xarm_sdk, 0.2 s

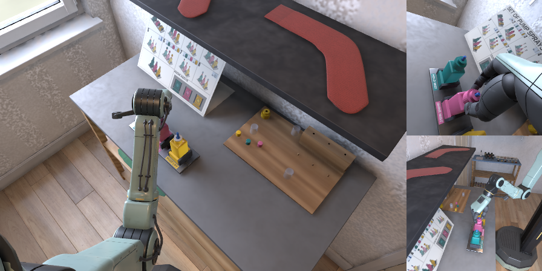R 416 465 136, -1 0 -100, 53 85 0, 15, tips 19 32 149, 20 79 150, 8 52 77, -13 49 70. Base. Camera 237 -91 888, 30 46 -83, 83 -56 -1
arm.set_servo_cartesian([415.6, 465.0, 136.4, -179.9, -0.3, 147.9])
arm.set_gripper_position(108)
arm.move_thumb(18.9, 32.1, 148.5)
arm.move_index(20.3, 79.3, 149.8)
arm.move_middle(8.3, 52.4, 77.1)
arm.move_ring(-13.5, 49.5, 69.7)
base.move(0.0, 0.0, 0.0)

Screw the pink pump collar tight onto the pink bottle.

arm.set_servo_cartesian([415.7, 465.0, 135.2, -180.0, 0.2, 129.4])
arm.set_gripper_position(0)
arm.move_thumb(20.4, 46.7, 145.1)
arm.move_index(22.3, 65.5, 146.7)
arm.move_middle(8.3, 53.4, 76.0)
arm.move_ring(-13.4, 50.3, 68.4)
